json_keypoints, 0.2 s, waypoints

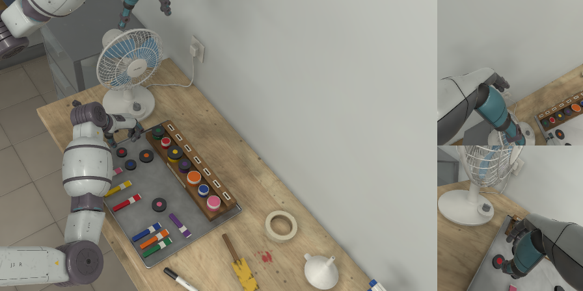R 714 86 83, 1 1 -100, 100 -2 1, 49, tips 21 23 153, 34 92 155, 9 93 154. L 816 92 581, 0 0 -100, -100 0 0, 119, tips 21 14 152, 30 -130 154, 6 -130 154. Base. Camera 283 -814 1371, 44 43 -79, 79 -60 12
{"right": {"points": [712.5, 84.7, 202.5, 679.2, 86.1, 82.2, 747.9, 84.9, 82.8], "thumb": [21.5, 23.3, 153.3], "index": [33.9, 92.2, 154.8], "middle": [8.9, 92.5, 154.2]}, "left": {"points": [816.7, 92.0, 700.7, 746.6, 91.7, 581.0, 885.6, 91.5, 580.4], "thumb": [21.4, 13.5, 151.9], "index": [29.9, -129.6, 153.6], "middle": [5.8, -130.1, 154.5]}, "base": [0.0, 0.0, 0.000]}

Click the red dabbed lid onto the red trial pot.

{"right": {"points": [703.4, 87.4, 177.0, 668.8, 87.2, 57.0, 737.5, 86.5, 56.9], "thumb": [20.7, 22.8, 153.3], "middle": [8.9, 92.7, 154.1]}, "left": {"points": [817.2, 91.9, 701.3, 747.7, 91.9, 581.4, 886.7, 91.9, 581.3]}, "base": [0.0, 0.5, -0.001]}
